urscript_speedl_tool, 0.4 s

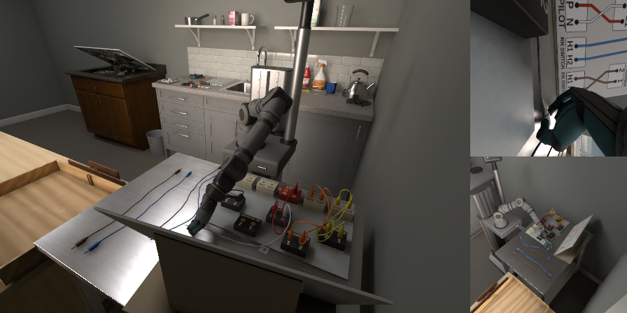R -121 520 497, -60 79 12, -20 0 -98, 2, tips 15 28 90, 15 48 91, 5 36 59. Base. Camera 621, 1 49 87, 100 -1 0

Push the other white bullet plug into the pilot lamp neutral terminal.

speedl(in_tool([-0.016, -0.001, -0.020, 0.00, 0.00, 0.00]), a=5)
rq_move(255)
set_thumb([0.000, 0.000, 0.000])
set_index([0.000, 0.000, 0.000])
set_middle([0.000, 0.000, -0.007])
set_base([0.000, 0.000, 0.000])
